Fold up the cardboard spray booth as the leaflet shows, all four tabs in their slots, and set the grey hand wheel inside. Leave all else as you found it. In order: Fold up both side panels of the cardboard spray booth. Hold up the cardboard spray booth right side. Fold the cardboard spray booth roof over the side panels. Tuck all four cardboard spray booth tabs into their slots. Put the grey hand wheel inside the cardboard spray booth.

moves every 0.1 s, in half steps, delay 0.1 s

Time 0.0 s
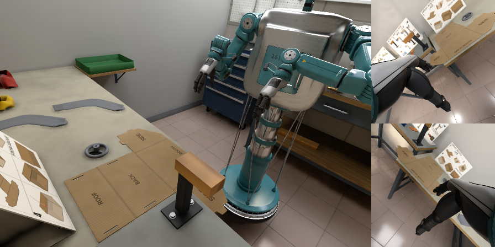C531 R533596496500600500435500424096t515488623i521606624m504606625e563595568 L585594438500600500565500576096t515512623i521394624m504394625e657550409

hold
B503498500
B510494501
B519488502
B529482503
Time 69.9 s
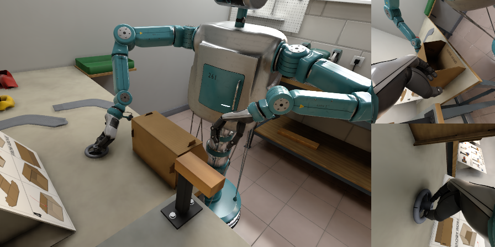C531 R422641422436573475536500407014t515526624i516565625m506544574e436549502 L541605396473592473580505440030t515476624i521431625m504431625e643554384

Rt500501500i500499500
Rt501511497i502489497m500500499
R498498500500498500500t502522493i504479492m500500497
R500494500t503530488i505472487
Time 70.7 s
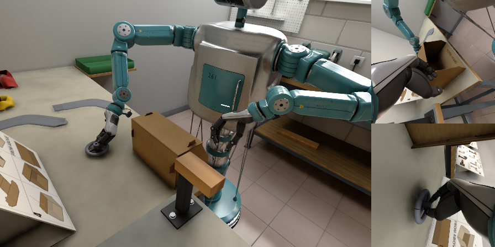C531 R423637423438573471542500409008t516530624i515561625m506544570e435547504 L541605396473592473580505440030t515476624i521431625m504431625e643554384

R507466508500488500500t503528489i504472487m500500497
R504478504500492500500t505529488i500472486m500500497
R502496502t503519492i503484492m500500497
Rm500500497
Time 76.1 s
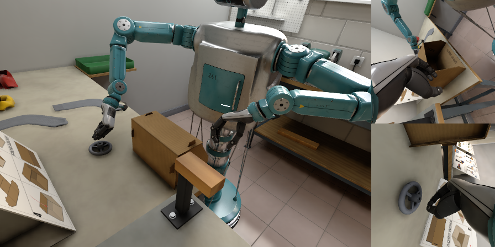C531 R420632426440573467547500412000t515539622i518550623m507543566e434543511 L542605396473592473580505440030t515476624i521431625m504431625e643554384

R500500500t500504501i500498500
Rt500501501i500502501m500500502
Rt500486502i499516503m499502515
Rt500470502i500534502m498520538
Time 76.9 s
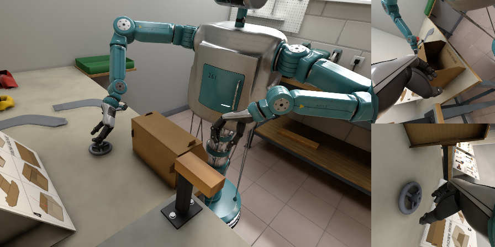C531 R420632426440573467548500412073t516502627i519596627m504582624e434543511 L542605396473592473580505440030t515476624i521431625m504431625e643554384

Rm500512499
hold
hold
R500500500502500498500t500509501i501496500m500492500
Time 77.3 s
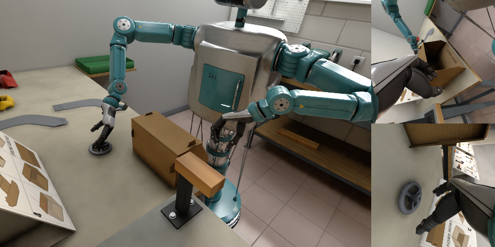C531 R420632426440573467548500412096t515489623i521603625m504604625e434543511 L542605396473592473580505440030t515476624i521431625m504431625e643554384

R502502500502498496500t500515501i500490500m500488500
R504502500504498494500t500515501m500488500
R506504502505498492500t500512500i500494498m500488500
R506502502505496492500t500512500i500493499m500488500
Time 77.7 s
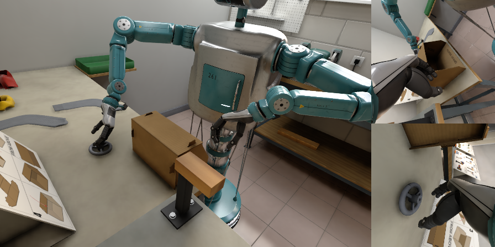C531 R421632426442575468548500412077t515502624i521592626m504594625e434543511 L542605396473592473580505440030t515476624i521431625m504431625e643554384

R508504501505496490500t500506500i500488500m500489500
R508504501505496490500t500504500i500494500m500495500
R508504501507496490500t500503500i500495500m500496500
R508502501507496490500t500502500m500499500
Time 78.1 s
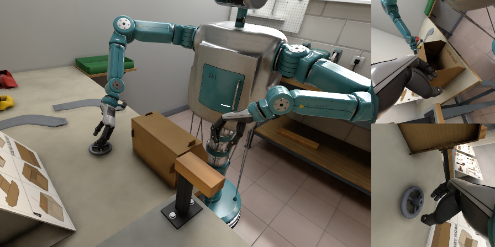C531 R423633426448580470551500414056t515511625i521582625m504581625e434542510 L542605396473592473580505440030t515476624i521431625m504431625e643554384

R506504502507496490500t500510499i500493500m500496499
R506504502505496490500t500501500i500499500m500499500
R508504501505496490500i501500500
R506504502505498492500
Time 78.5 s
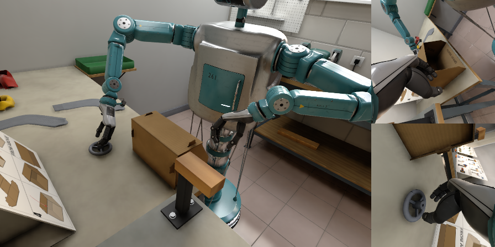C531 R424634426455585472553500415046t515518624i521578625m504578625e434542510 L542605396473592473580505440030t515476624i521431625m504431625e643554384

R506502500505498492500
R504502500
hold
hold
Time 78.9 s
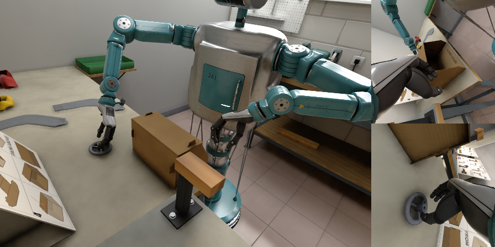C531 R426635427460588474554500416050t515515624i522579625m504579625e434542509 L542605396473592473580505440030t515476624i521431625m504431625e643554384

hold
R498506500t500505500i499495500m500495500
R498512500
R498522500t500505500i500495500m500495500
R498526498t500504500i500495500m500495500
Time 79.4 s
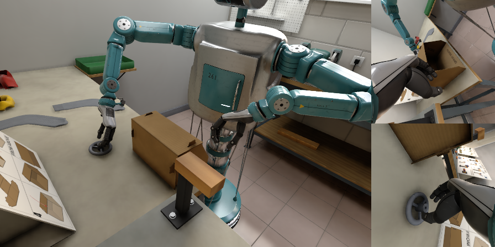C531 R426636427460588475554500416043t515518625i521576625m504575625e434543509 L542605396473592473580505440030t515476624i521431625m504431625e643554384

R498524498t500504500i500495500m500495500
R500518500t500504500i500495500m500495500
R500512500t500504500i500495500m500495500
R500506500t500505500i500495500m500495500
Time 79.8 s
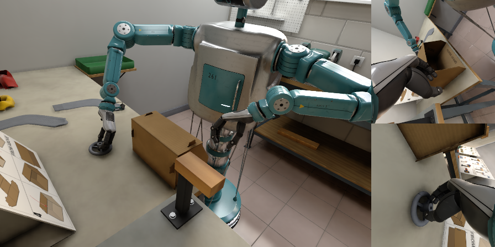C531 R425641426461588475554500416032t515522625i521570625m504569625e434548509 L542605396473592473580505440030t515476624i521431625m504431625e643554384

R500504500t500505500i500495500m500495500
Rt500500499i500495500m500495500
Rt500499500i500495500m500495500
Ri500495500m500495500
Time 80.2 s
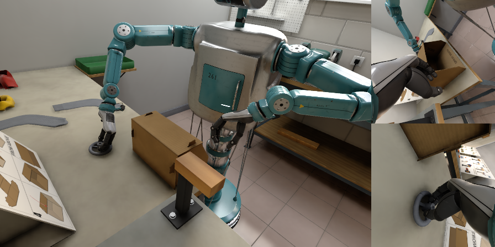C531 R425642427460588474554500416023t515525625i521563625m504563625e434549509 L542605396473592473580505440030t515476624i521431625m504431625e643554384

Ri500494500m500495500
Ri500494500m500495500
Ri500494500m500499500
Rt500510498i500496498m500498498
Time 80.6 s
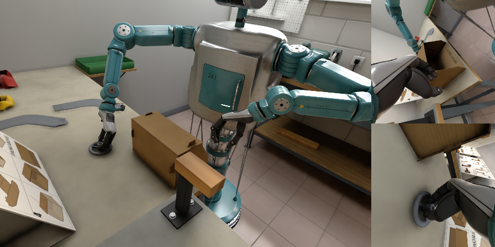C531 R425642426460588474555500416020t515523625i521558626m504558626e434549509 L542605396473592473580505440030t515476624i521431625m504431625e643554384

Rt502522494i499490495m500495497
Rt503530490i499485492m501492496
Rt502523493i499487494m501493497
Rt501523493i499485494m501491496
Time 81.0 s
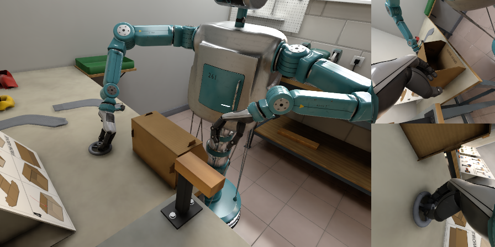C531 R425642427460588474554500416016t516527624i521556625m504557625e434549509 L541605396473592473580505440030t515476624i521431625m504431625e643554384

Rt502526492i499484494m500490496
R500498500t502529489i499482492m500489495
R500496500t502531489i498482492
R500492498t502530489m501485494
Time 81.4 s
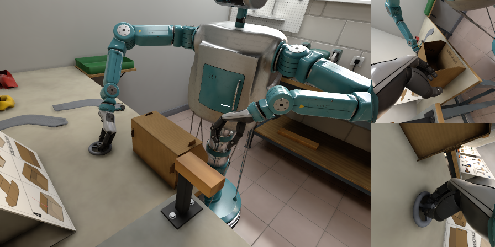C531 R425642427460588475554500416012t516529624i524552624m504558626e434549509 L542605396473592473580505440030t515476624i521431625m504431625e643554384

R500488498t501521493i495493497m501485493
R502480500t500521493i495492497m502483492
R502472500t501523491i496490495m502481490
R500470502t501525490i498487494m502480490
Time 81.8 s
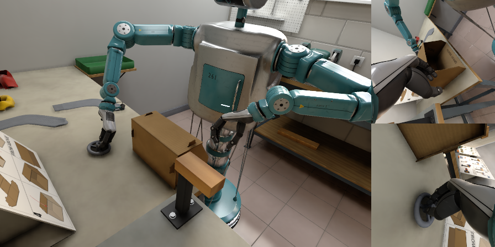C531 R426640427461588475555500416009t517532624i521551624m503560627e434547509 L541605396473592473580505440030t515476624i521431625m504431625e643554384

R502466502
R502472504
R504480502t499525490m506482490
R502490502
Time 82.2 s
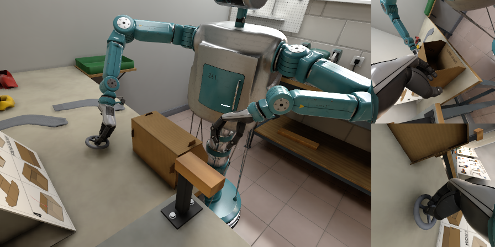C531 R426634427460588474554500416007t518533624i518551624m499558627e434541510 L541605396473592473580505440030t515476624i521431625m504431625e643554384

Rt501522490i501486493m503493497
R500504500t502521491i501484493m501501502
Rt499495503i502503502m500507506
Rt498499503i501501502
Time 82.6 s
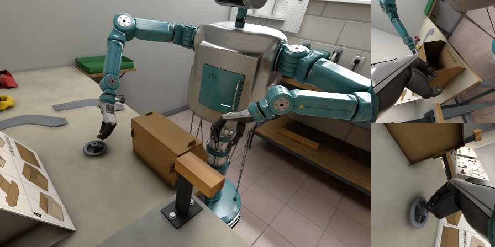C531 R426633427460588474554500416000t517541622i521549624m505544620e434540510 L542605396473592473580505440030t515476624i521431625m504431625e643554384

Rt498501502
R500500500t499505501i500499500
Rt501507498i499495498m500499500
R500500500500498500500i499498499m500500499
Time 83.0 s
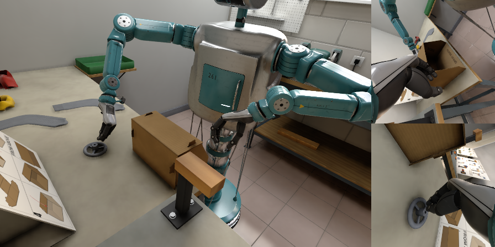C531 R426633427460588474554500416000t515540625i522551626m504550625e434540510 L542605396473592473580505440030t515476624i521431625m504431625e643554384

R498500498502494498500t501494499i500509501m500510501
R494502496506490496500t501482500i501521501m500521501
R490502495507484491500t501480501i501525501m500523501
R488502493509478489500t500483500i500520498m500514499e498542504
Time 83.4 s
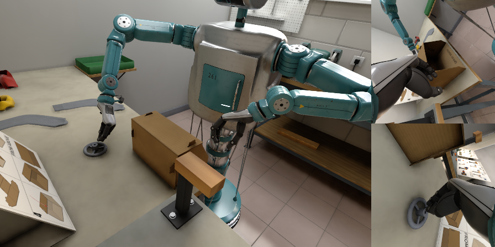C531 R426633427463589475558501418010t515534624i521556627m504560626e434541510 L542605396473592473580505440030t515476624i521431625m504431625e643554384

R486504495511476489500i500512499m500509500e500548500
R484504495511476489500m500505500e503546486
R486504493511474489500t500498500i500502500e508540475
R488504493511474489500e512540465
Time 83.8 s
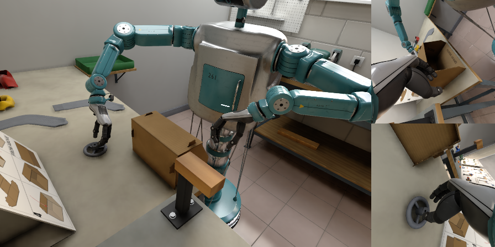C531 R423634425474593476570502429044t515518624i521577626m504576626e434550509 L541605396473592473580505440030t515476624i521431625m504431625e643554384

R490504493511476489500e515538457
R490502495509480489500e517532457
R494502496508484493500e516524463
R496502498504490496500
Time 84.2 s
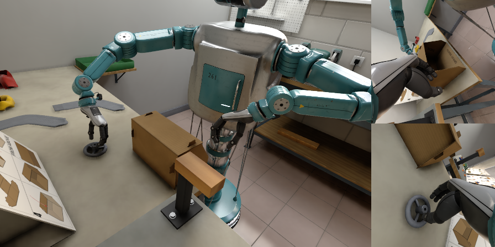C531 R421635424485597480582500442046t515516625i521577626m504577626e437557501 L542605396473592473580505440030t515476624i521431625m504431625e643554384

hold
hold
hold
hold
hold
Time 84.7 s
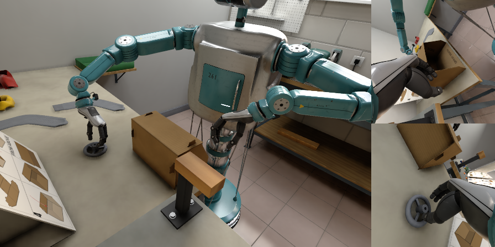C531 R421635424488597481584500446046t515516625i521577626m504577626e439559498 L542605396473592473580505440030t515476624i521431625m504431625e643554384

R500506500t500506500i500494500m500495500
R500514500
R500522500t500506500i500494500m500495500e506522496
R500526500t500505500i500494500m500495500e508526493
R502526500t500505500i500494500m500495500
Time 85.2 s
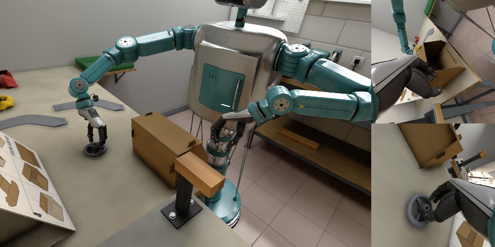C531 R421637424488597481584500446035t515522625i521571626m504573625e439562497 L542605396473592473580505440030t515476624i521431625m504431625e643554384

R500520500t500505500i500494500m500495500
Rt500499500i500494500m500494500
R502504500i500494500m500494500
R502502500i500494500m500494500
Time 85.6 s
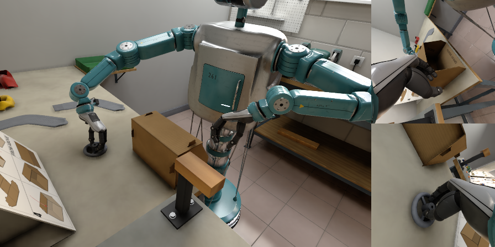C531 R420641424488597481584500446026t515525625i521564626m504566626e441565496 L541605396473592473580505440030t515476624i521431625m504431625e643554384

Ri500493500m500494500
Ri500493500m500494500
Rm500494500
Ri500499499m500494500
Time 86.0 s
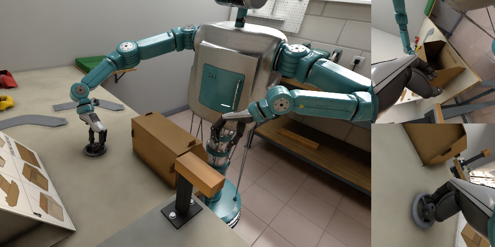C531 R421642424488597481584500446020t515523625i521557626m504558626e441565496 L542605396473592473580505440030t515476624i521431625m504431625e643554384

Rt500504500i500498499m500499500
Rt501516497i499489497m500497498
Rt502524493i498483494m500494496
Rt502524493i498482493m501493496
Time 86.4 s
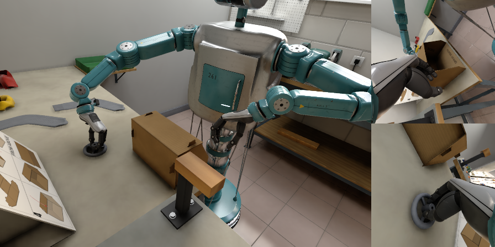C531 R421642424488597481584500446017t515524625i522556626m504556626e441565496 L542605396473592473580505440030t515476624i521431625m504431625e643554384

Rm501493496
Rt501523493i499482492m501492496
Rt501526491i499481491m500491495
Rt501522493i498485493m500492496
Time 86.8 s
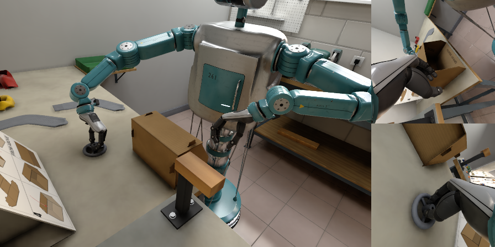C531 R421642424488597481584500446015t516525625i522554626m504556626e441565496 L542605396473592473580505440030t515476624i521431625m504431625e643554384

R500498498
R500496498i501489495m501491495
R500494500t500520494m501490495
R500492500
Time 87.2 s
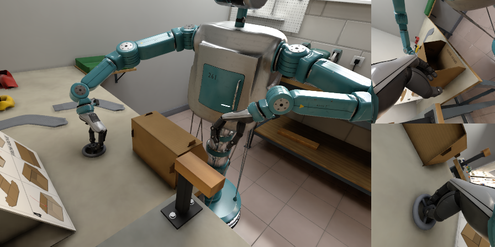C531 R421642424488597481584500446011t516527624i521550625m503556626e441565496 L541605396473592473580505440030t515476624i521431625m504431625e643554384

R500492500
R500492500
R500494500t500521493m501489494
Rt501524492i499488495m501488494
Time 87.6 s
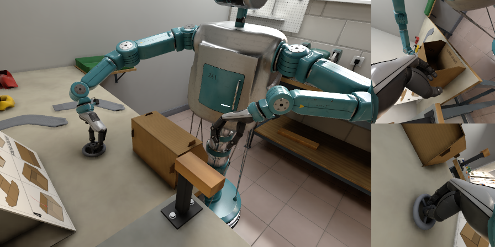C531 R421641424488597481584500446011t515527624i521550624m503557626e440564496 L541605396473592473580505440030t515476624i521431625m504431625e643554384

Rt501527490i499487494m502487493
Rt501528490i498486494m502486493
Ri496488494m501486492
Ri495490495m500485492
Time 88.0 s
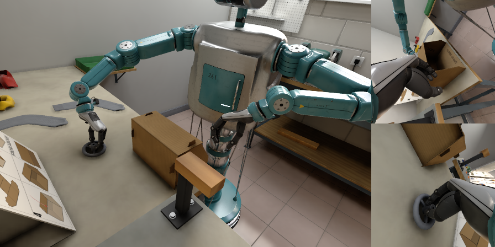C531 R421640424488597481584500446010t514527624i525548624m505557626e440564496 L541605396473592473580505440030t515476624i521431625m504431625e643554384

hold
Rt504530489i499486494m502480490
Ri497488495
hold
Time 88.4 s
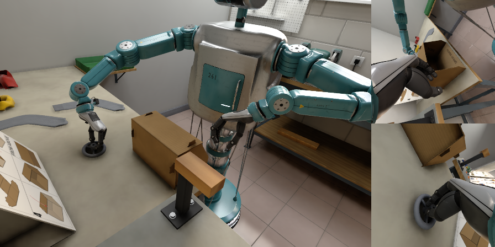C531 R421641424488597481584500446009t514529624i522546624m504558627e440564496 L541605396473592473580505440030t515476624i521431625m504431625e643554384

hold
R500500498t503522493i498493496m499486493
R498504498t501508498i499498499m499494498
R498506498t500499500i500502501m500501500
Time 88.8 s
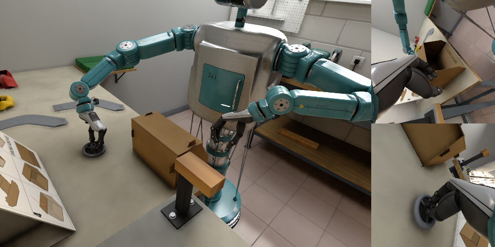C531 R421640424488597481584500446008t513529624i523544623m505559627e440564496 L541605396473592473580505440030t515476624i521431625m504431625e643554384

R498504498i500502501
R498502498t499498499i500503500m501502499
Ri500503500m501502499
Rt500495500i501509500m501506499
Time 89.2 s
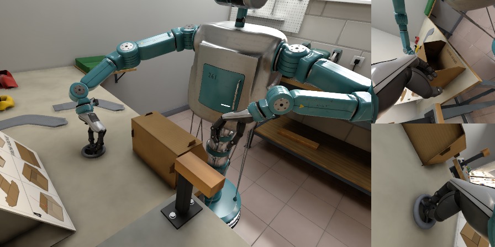C531 R420641424488597481584500446012t514527624i522545624m505561627e441565495 L542605396473592473580505440030t515476624i521431625m504431625e643554384

Rt501492500i501527500m499510499
Rt501492501i499531497m499510499
Rt501496500i499522499m498506499
Rt501501500i499507501
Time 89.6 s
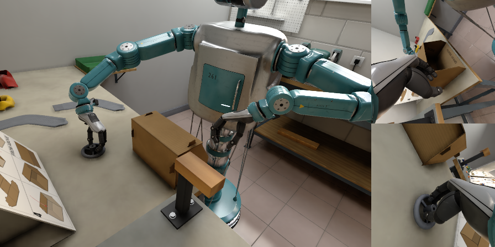C531 R420641423488597481584500446035t514519624i523567624m505570626e441565495 L542605396473592473580505440030t515476624i521431625m504431625e643554384

Rt501503501i499501503
Rt500502501i499501503
hold
Rt500501500
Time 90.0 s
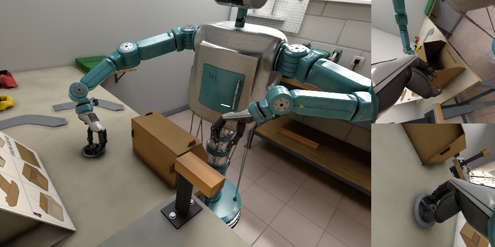C531 R420641423488597481584500446037t515520625i521572625m504573625e441565495 L542605396473592473580505440030t515476624i521431625m504431625e643554384

hold
Ri500503501
hold
hold
Ri501503500
hold
hold
Ri501502500
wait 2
Ri501501500
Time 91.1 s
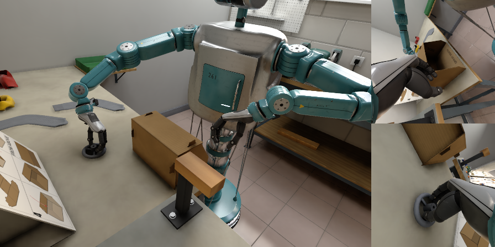C531 R420641423488597481584500446037t515521625i521573626m504573625e441565495 L542605396473592473580505440030t515476624i521431625m504431625e643554384

hold
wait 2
Ri500501500
R498500500502502500500
R494498496506508498500
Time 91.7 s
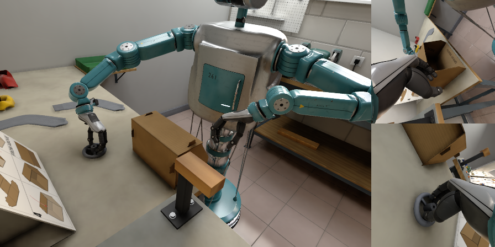C531 R420641424488597481584500446037t515521625i522573625m504573625e441565495 L542605396473592473580505440030t515476624i521431625m504431625e643554384

R489496491508514495500
R489498489510516493500i500499500
R489502491508516493500
R494502496506510496500
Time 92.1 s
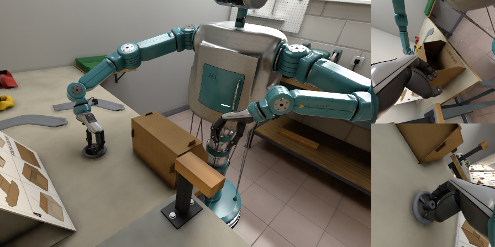C531 R419641422490599487579500439037t515522625i522573625m504573625e443566491 L542605396473592473580505440030t515476624i521431625m504431625e643554384

hold
R500500500
hold
Ri500499500m500498500
Rt502513500i500493501m500492501
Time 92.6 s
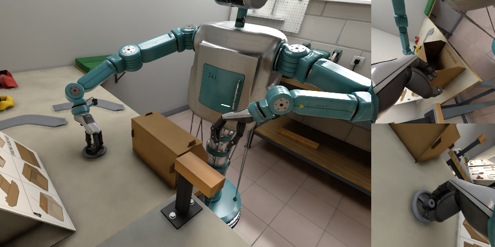C531 R418641422491599490576500436036t515522625i522572625m504573625e445567488 L542605396473592473580505440030t515476624i521431625m504431625e643554384

Rt501514500
Rt502515499i500492500m500491500
Rt501512498i500491499m500493499
Rt502517496i499490498
